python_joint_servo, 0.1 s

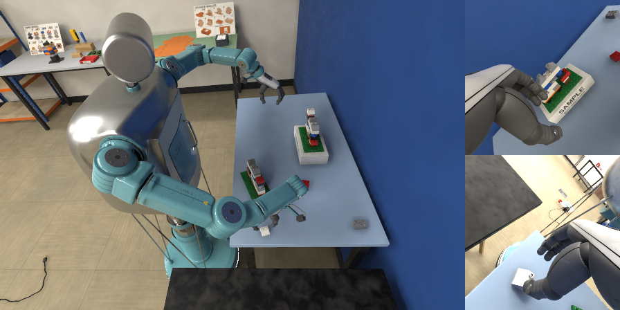R joints 62 14 -82 56 85 -104 -145, 403 -151 71, -1 0 -100, -99 -15 1, 47, tips 15 16 124, 21 78 125, 4 78 125. L joints 42 78 -38 119 63 -63 31, 453 361 290, -1 1 -100, -99 15 1, 48, tips 15 -15 124, 21 -78 125, 4 -78 125. Torso joints 396. Base. Camera 402 -613 926, -12 70 -70, 99 6 -11
right.servo_j([1.076, 0.236, -1.433, 0.973, 1.482, -1.814, -2.535])
right.gripper.move(0.047)
right.move_thumb(0.015, 0.016, 0.124)
right.move_index(0.021, 0.078, 0.125)
right.move_middle(0.004, 0.078, 0.125)
left.servo_j([0.733, 1.356, -0.669, 2.077, 1.105, -1.102, 0.548])
left.gripper.move(0.048)
left.move_thumb(0.015, -0.015, 0.124)
left.move_index(0.021, -0.078, 0.125)
left.move_middle(0.004, -0.078, 0.125)
torso.move(0.396)
base.move(0.000, 0.000, 0.000)

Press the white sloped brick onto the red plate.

right.servo_j([1.059, 0.173, -1.478, 0.906, 1.426, -1.791, -2.643])
right.gripper.move(0.048)
left.servo_j([0.733, 1.355, -0.669, 2.077, 1.104, -1.102, 0.549])
left.move_thumb(0.015, -0.014, 0.124)
